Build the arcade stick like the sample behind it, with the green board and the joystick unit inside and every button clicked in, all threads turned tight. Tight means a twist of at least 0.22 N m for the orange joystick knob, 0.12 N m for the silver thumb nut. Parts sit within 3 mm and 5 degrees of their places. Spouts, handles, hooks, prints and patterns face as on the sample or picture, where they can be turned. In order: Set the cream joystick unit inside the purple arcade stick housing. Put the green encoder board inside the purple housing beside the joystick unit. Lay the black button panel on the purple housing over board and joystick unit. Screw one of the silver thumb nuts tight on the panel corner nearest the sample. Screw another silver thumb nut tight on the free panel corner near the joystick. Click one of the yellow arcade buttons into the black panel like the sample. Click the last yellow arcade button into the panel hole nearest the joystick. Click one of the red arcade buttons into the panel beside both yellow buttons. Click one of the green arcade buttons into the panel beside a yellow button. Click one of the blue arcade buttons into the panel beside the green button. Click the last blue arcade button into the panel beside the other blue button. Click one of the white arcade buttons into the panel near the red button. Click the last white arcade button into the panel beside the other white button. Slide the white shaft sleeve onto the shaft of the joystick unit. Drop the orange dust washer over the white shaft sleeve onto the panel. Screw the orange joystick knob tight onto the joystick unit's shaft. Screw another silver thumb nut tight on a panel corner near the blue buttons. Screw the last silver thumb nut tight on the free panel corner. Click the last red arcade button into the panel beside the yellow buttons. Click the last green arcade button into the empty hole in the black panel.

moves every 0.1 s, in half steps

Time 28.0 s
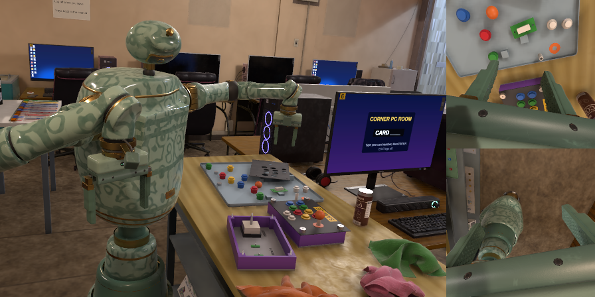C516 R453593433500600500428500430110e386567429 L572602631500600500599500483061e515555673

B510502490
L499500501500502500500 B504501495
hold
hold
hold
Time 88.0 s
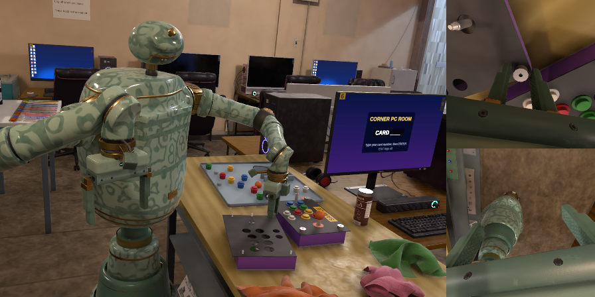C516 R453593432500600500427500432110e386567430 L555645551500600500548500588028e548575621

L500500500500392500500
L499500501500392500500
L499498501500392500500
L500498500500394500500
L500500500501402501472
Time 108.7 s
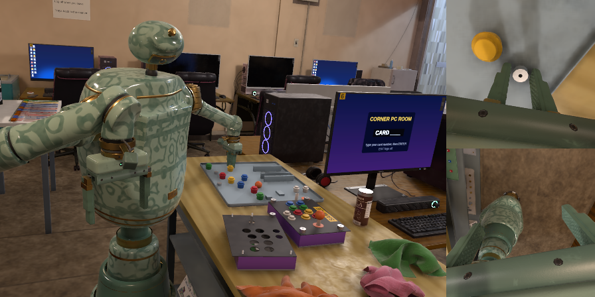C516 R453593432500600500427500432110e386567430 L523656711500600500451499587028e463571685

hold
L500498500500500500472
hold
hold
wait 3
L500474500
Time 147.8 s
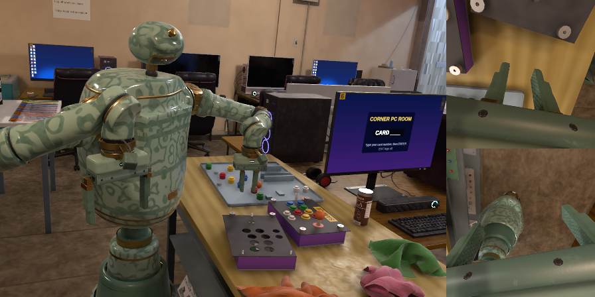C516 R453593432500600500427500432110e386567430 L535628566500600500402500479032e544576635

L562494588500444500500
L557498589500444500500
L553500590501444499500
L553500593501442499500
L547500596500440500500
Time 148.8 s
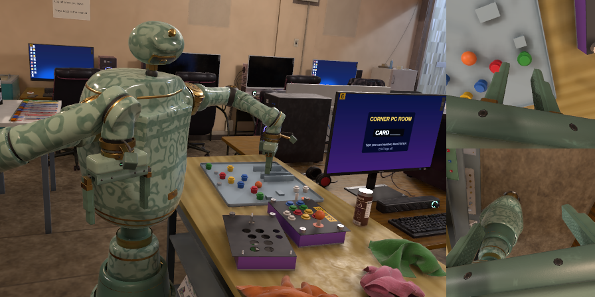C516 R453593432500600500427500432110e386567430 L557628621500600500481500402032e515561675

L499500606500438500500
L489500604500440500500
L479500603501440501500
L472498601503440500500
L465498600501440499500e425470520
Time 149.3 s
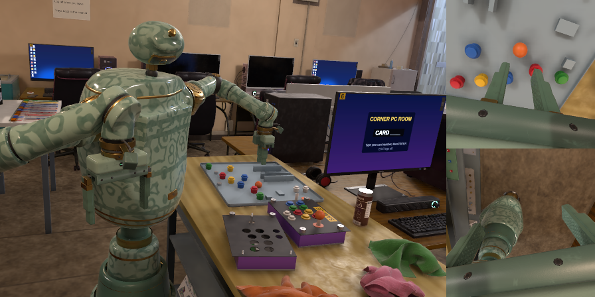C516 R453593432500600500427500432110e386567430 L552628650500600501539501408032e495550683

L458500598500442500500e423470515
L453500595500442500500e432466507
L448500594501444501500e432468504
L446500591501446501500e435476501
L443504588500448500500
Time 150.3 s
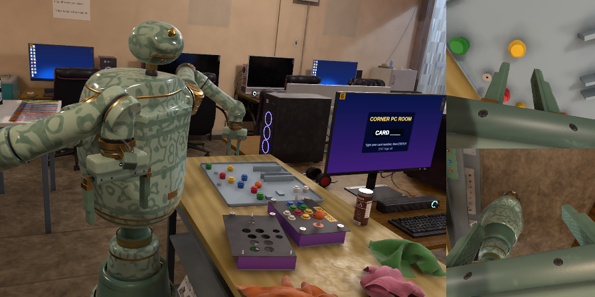C516 R453593432500600500427500432110e386567430 L523637696500600500597500475032e464541685

L485544519500496500500
L497528503
L501510499
hold
hold
hold
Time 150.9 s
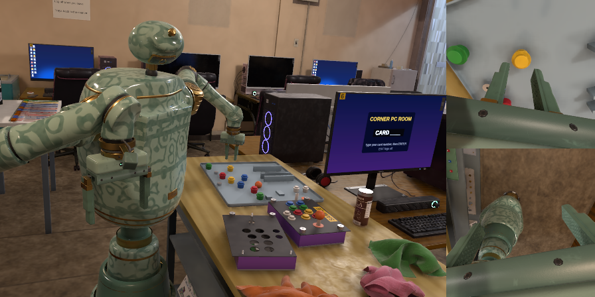C516 R453593432500600500427500432110e386567430 L522642698500600500597501476032e465544685

hold
hold
hold
L501500499
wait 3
L499512501
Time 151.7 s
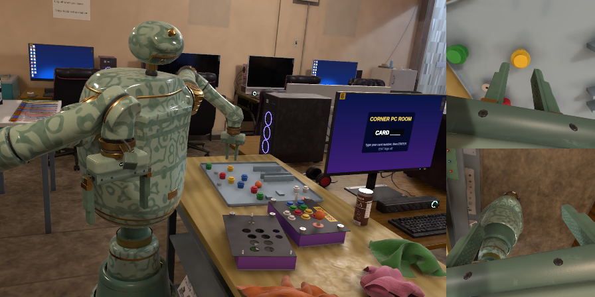C516 R453593432500600500427500432110e386567430 L522642697500600500597501476032e466544685

L500526500
L500532500
L500534500
L500528500
L500520500
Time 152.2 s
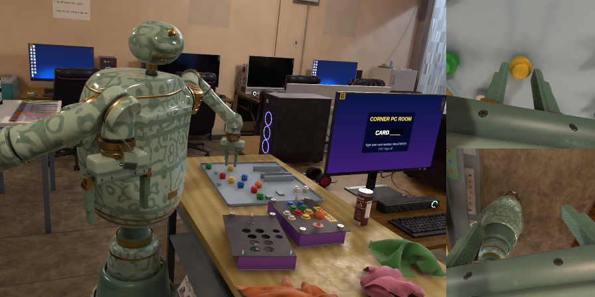C516 R453593432500600500427500432110e386567430 L522651698499600500597501476032e469548686

L499510501
L499502501
hold
L500500500500500500468
hold
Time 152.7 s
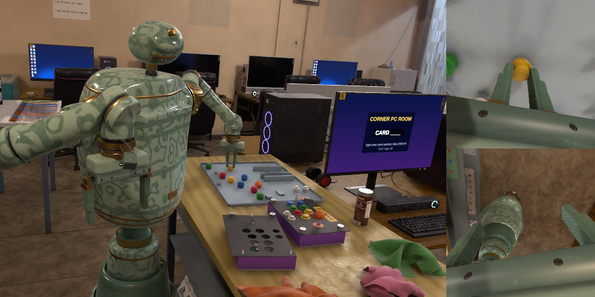C516 R453593432500600500427500432110e386567430 L522651698500600500597500476021e470548686

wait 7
L497500500
hold
hold
hold
L500476500
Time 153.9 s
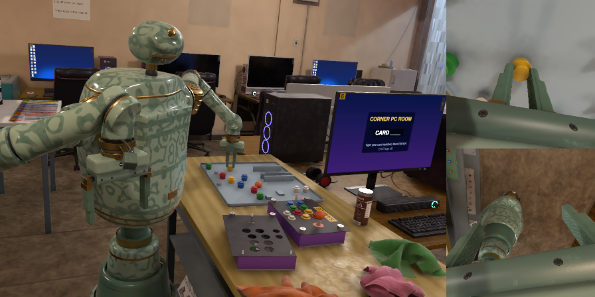C516 R453593432500600500427500432110e386567430 L522651698499600500597501475021e470548686

L499448499e473480495
L500422492e465470492
L506406483
L519410459500508500500
L533426436499516501500
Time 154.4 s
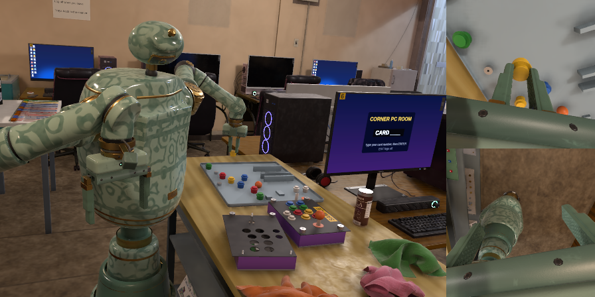C516 R453593432500600500427500432110e386567430 L525629691500600501596500472021e463539684

L540450417499524501500
L544470405497532500500
L545484399499534499500e544510505
L543494398500536500500e551518507
L542498399500538500500
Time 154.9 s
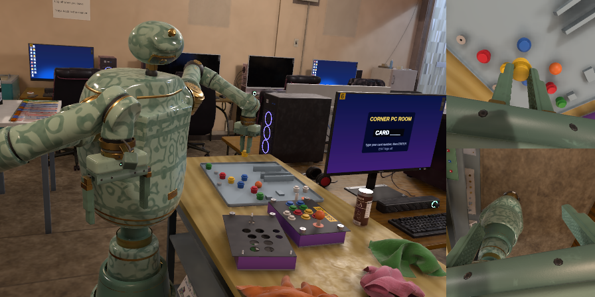C516 R453593432500600500427500432110e386567430 L537623665500600501583501444021e473538684

L540500398499540501500
L538500398497540500500
L535500395499540499500
L529500395499542499500
L528500396500542500500
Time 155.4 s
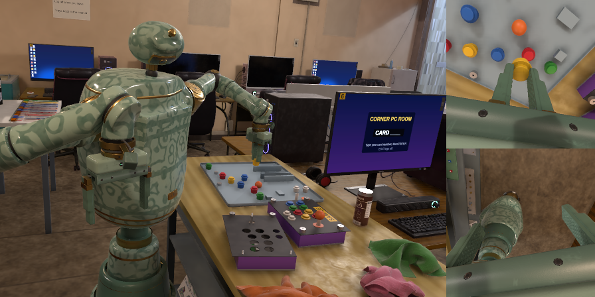C516 R453593432500600500427500432110e386567430 L547623636500600501554501416021e494547683

L523500394500542500500
L521500392499542499500
L515498391499544499500
L511498393500544500500
L507500391500544500500e584556431
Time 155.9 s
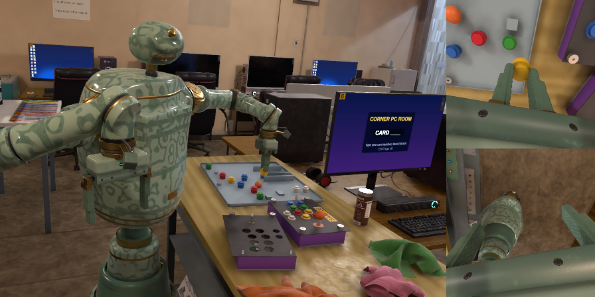C516 R453593432500600500427500432110e386567430 L552623605500600501515501401021e518565672

L502500390499544501500e578544425
L497498392499544499500
L491500392499542499500
L487500391500542500500
L485500392500542500500
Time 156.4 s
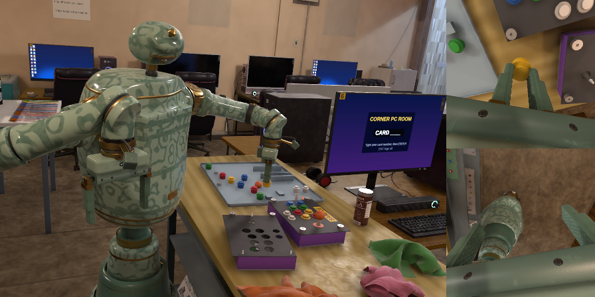C516 R453593432500600500427500432110e386567430 L551623575500600501473501404021e538575648

L480498392497540500500
L475498393497540500500
L474500395499540499500
L473500393499538499500
L470500396499536501500
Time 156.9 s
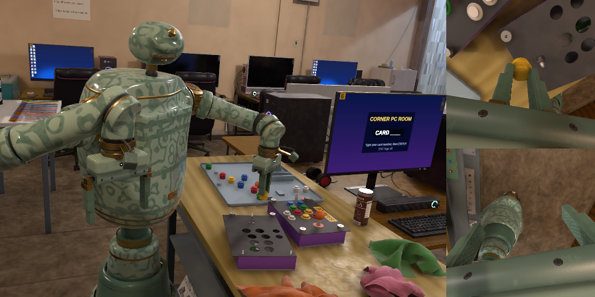C516 R453593432500600500427500432110e386567430 L544623545500600501439501421021e547579618

L468502397499534501500e498518394
L465506397499534499500e488522395
L465514400497530500500e480522398
L469532410497520500500e471532414
L476546429497510500500e467540434
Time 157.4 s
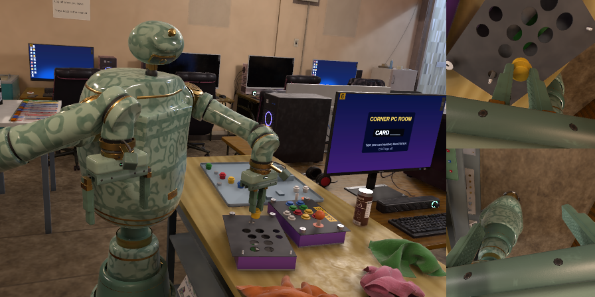C516 R453593432500600500427500432110e386567430 L535629518500600501420500439021e544585590

L487548463e474540467
L497542491
L501524501
L500508503
hold
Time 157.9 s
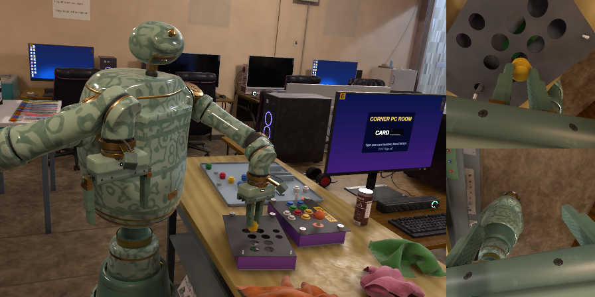C516 R453593432500600500427500432110e386567430 L534636515500600500420500440021e540592586

hold
L500514503
L501528504
L501528501
L500522500
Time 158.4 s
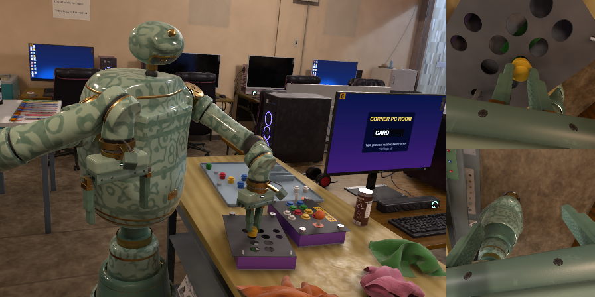C516 R453593432500600500427500432110e386567430 L535641515500600500420500440021e538595586

L500522500
L499522501
L499524501
L500522500
L499524501
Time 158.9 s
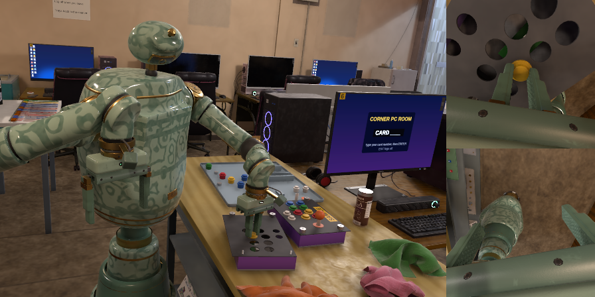C516 R453593432500600500427500432110e386567430 L535645515500600500420500440021e536598587

L500530503
L500530500
hold
hold
L501514501
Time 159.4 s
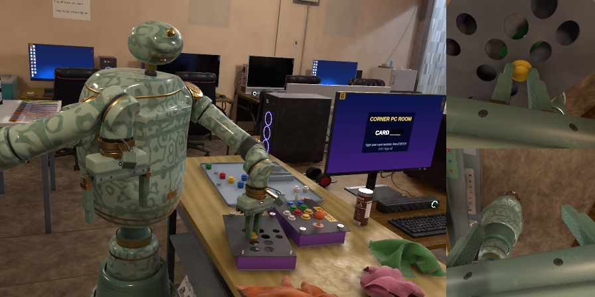C516 R453593432500600500427500432110e386567430 L535646515500600500420500440021e536598587

L501500501
L500496500
hold
hold
L500496500
hold
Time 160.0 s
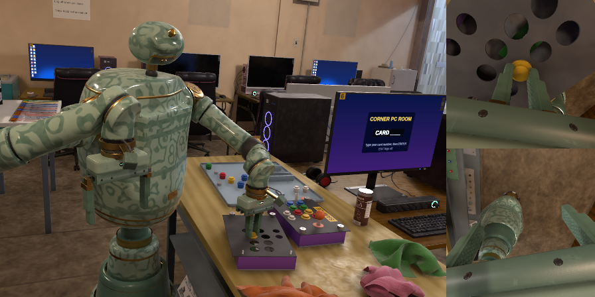C516 R453593432500600500427500432110e386567430 L535645515500600500420500440021e537598587

hold
L500498500500500500510
L500496500500500500508
L499478501500496500500
L500454506500490500500
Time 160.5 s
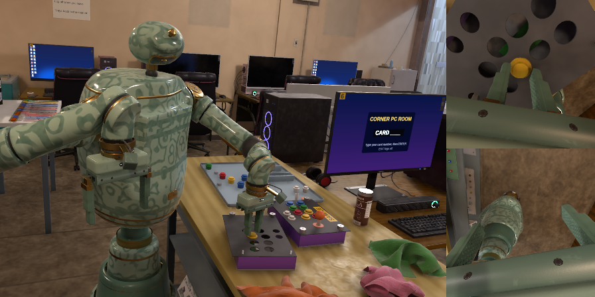C516 R453593432500600500427500432110e386567430 L535642515500600500422500438029e537596587

L507436521500482500500
L515432544500474500503e533454537
L522450573501466501500e531464567
L529472597501464501500e528474593
L532486605501462501500e519482604
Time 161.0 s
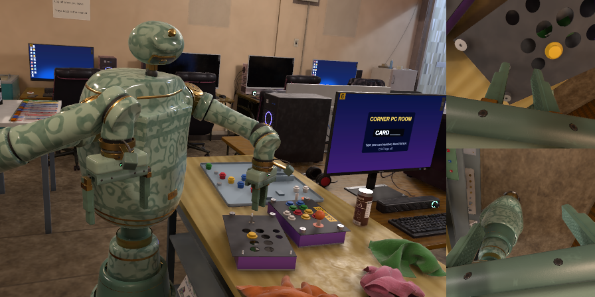C516 R453593432500600500427500432110e386567430 L540629533500600500442500418032e545586601

L530494607501460501500
L526498608501460501500
L523502611501458501500
L520502611501456501500
L516500609503456500500
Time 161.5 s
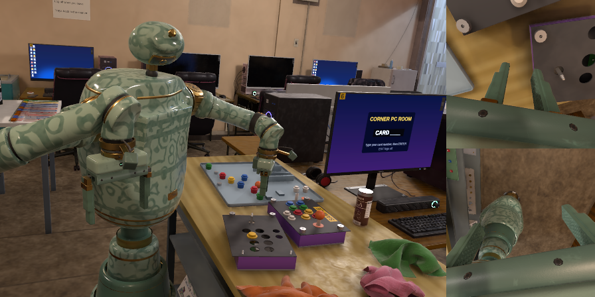C516 R453593432500600500427500432110e386567430 L547628563500600500479500402032e544581632

L509500611503456500500
L505502612500456500500
L499502612500456500500
L493500612501456501500
L488500609501456501500
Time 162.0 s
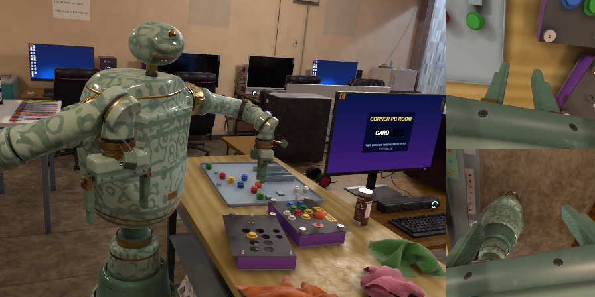C516 R453593432500600500427500432110e386567430 L546628593500600500521500402032e529573660

L482500609501456501500
L478500607501458501500
L471500605501458501500
L467500604500460500500
L462500602500460500500
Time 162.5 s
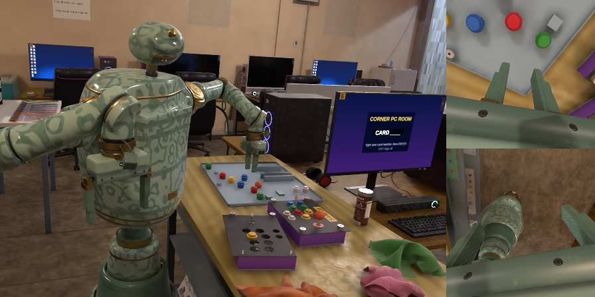C516 R453593432500600500427500432110e386567430 L539628623500600500558500419032e504554680

L458500601501462501500
L455502601501464501500
L455510598501464499500
L456520595500466500500e421460501
L460538583501472501500e446484502
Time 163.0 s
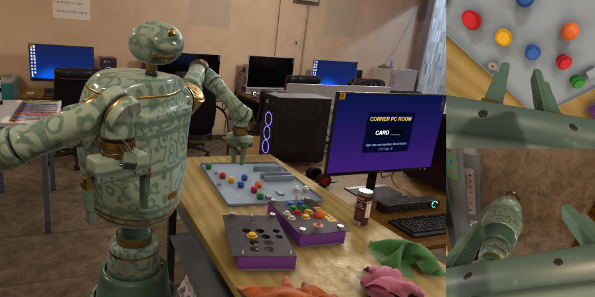C516 R453593432500600500427500432110e386567430 L526632650500600500582500443032e479536684

L466552566501480501500
L481550538
L494540514
L498522504
L500506500
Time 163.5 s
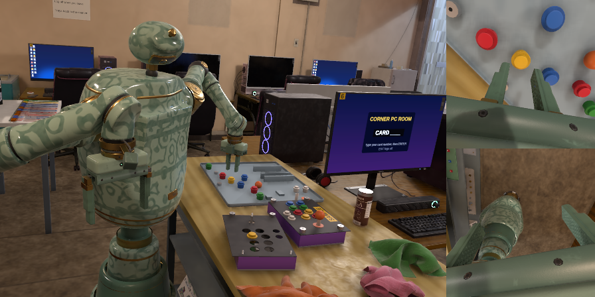C516 R453593432500600500427500432110e386567430 L522642657500600501585501448032e477538684

hold
hold
hold
hold
L500512500
L500526500
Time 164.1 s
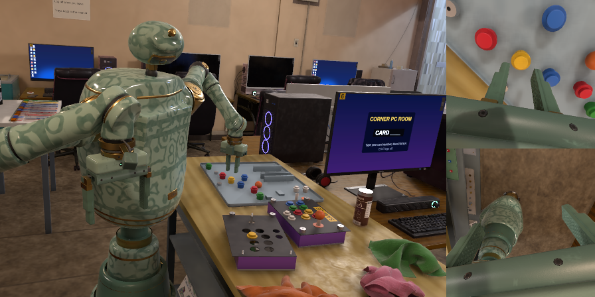C516 R453593432500600500427500432110e386567430 L522643657500600501585501448032e478539684

L500534500
L499534501
L500526500e511520503
L500518500
L500510500
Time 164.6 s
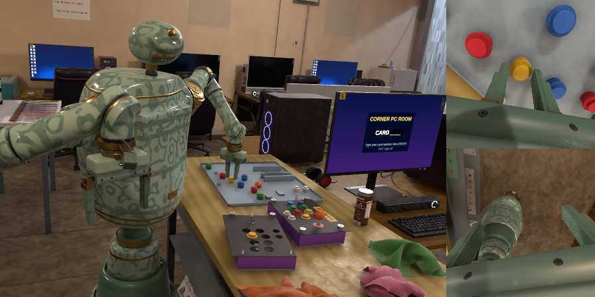C516 R453593432500600500427500432110e386567430 L522651657500600501585501448032e483543685

hold
L500500500
L500500500500500500468
hold
hold
hold
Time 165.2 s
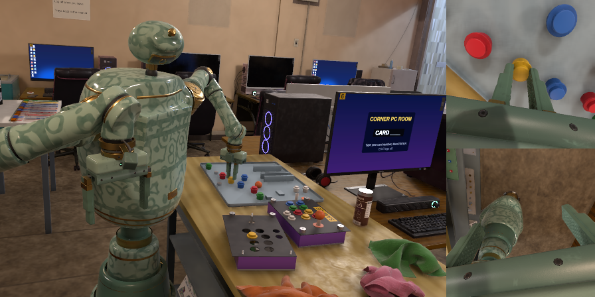C516 R453593432500600500427500432110e386567430 L522652657500600501585501448021e483544685

hold
hold
L499476501
L499450499
L502424493
L506408486e459462492
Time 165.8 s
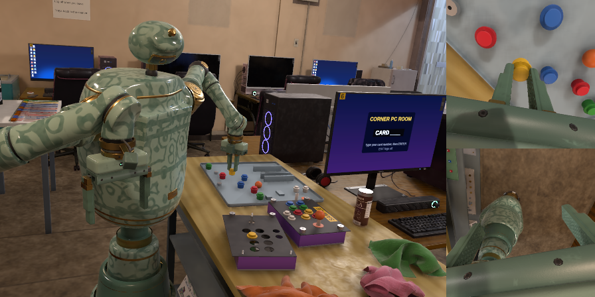C516 R453593432500600500427500432110e386567430 L523639656500600501585501448021e478538684

L516412465500506500500e479474492
L530426441499514501500e513492496
L538448422499522501500
L546468409500528500500
L546484403500532500500
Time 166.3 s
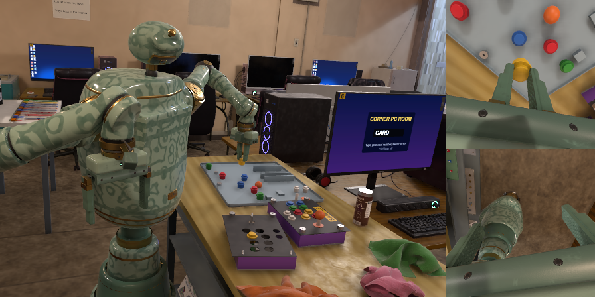C516 R453593432500600500427500432110e386567430 L533623637500600501574501433021e484537683

L543494400499534501500
L540498400497534500500
L538500400499534499500
L533500399499536499500
L531500396500538500500
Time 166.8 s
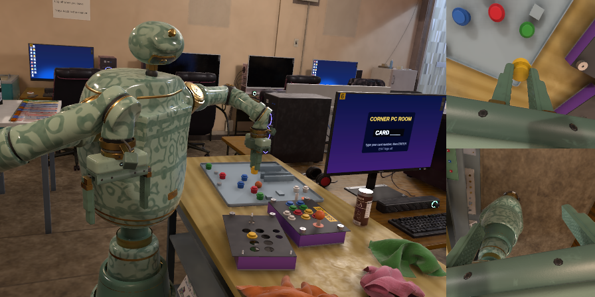C516 R453593432500600500427500432110e386567430 L543623612499600500550501414021e512560676

L523500394500538500500e591584424
L518500394499538499500
L514498393499538499500
L509498394499538499500
L504500394499538499500
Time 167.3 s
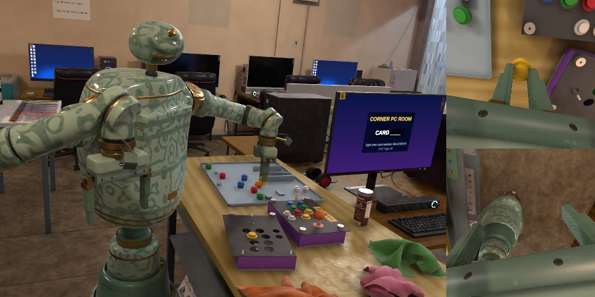C516 R453593432500600500427500432110e386567430 L548623579499600501512501401021e535578652

L498500394499536499500
L492500394499536499500
L490500394499536499500
L487500394499534499500
L482502395499532501500e512518394
